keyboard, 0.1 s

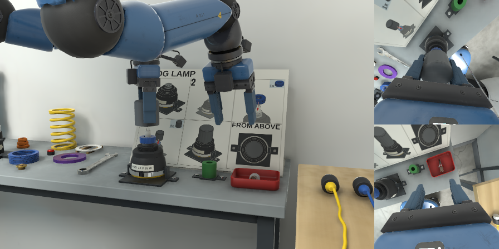R 103 117 772, 19 95 26, 91 -7 -41, 63. L -97 128 869, 0 100 0, 27 0 -96, 59. Camera 1045, 0 17 99, 100 0 0

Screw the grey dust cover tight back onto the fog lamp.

L> f10 x10
